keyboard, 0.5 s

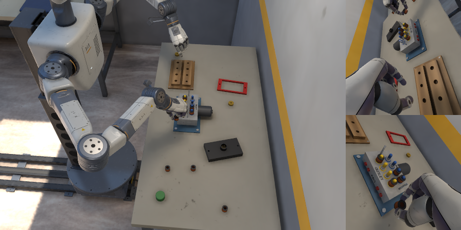R 16 1039 847, 1 100 0, 88 -1 47, 6, tips 15 32 124, 15 64 125, 7 44 64, -10 41 57, -21 41 52. L 37 994 1228, 25 97 7, -27 0 96, 14, tips 15 -26 124, 15 -67 126, 6 -43 74, -10 -41 66, -21 -39 59. Base. Camera 1144, 0 77 63, 100 0 0

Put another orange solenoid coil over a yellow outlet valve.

R> d36 r16 w76 q1 x6 ring 0 2 -1 little -1 2 -2
